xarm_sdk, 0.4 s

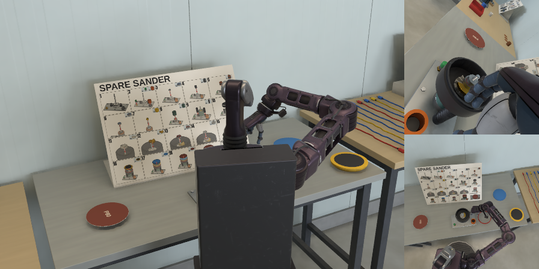R 449 -122 197, 0 0 -100, -14 99 0, 38, tips 12 14 105, 20 65 106, 5 65 105, -8 34 56, -18 33 50. Base. Camera -1098 161 952, 91 -6 -42, -8 -100 -4
arm.set_servo_cartesian([449.1, -121.9, 197.5, 179.8, 0.2, -172.1])
arm.set_gripper_position(402)
arm.move_thumb(12.3, 14.1, 104.6)
arm.move_index(19.8, 64.6, 105.5)
arm.move_middle(5.1, 65.0, 105.0)
arm.move_ring(-7.9, 33.5, 55.5)
arm.move_little(-17.8, 32.6, 50.1)
base.move(0.0, 0.0, 0.0)

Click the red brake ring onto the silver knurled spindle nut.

arm.set_servo_cartesian([457.4, -202.2, 151.4, 179.8, 0.2, -185.6])
arm.set_gripper_position(401)
arm.move_thumb(12.7, 13.4, 104.8)
arm.move_index(19.8, 64.4, 105.5)
arm.move_middle(5.2, 64.9, 105.0)
arm.move_little(-17.3, 32.4, 49.5)
base.move(-0.1, -0.1, 0.0)
